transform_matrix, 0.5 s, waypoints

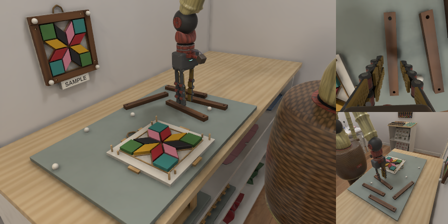R 549 -32 78, 0 1 -100, -15 -99 -1, 35. Base. Camera 17 668 477, 59 -66 -46, -76 -65 -4
matrix: 0.988 -0.155 -0.001 0.549 -0.155 -0.988 0.010 -0.032 -0.002 -0.009 -1.000 0.078; gripper: 0.035
base: 0.000 0.000 0.000

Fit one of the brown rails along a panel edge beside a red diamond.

matrix: 0.990 -0.143 0.003 0.550 -0.143 -0.990 -0.001 -0.032 0.003 0.000 -1.000 0.045
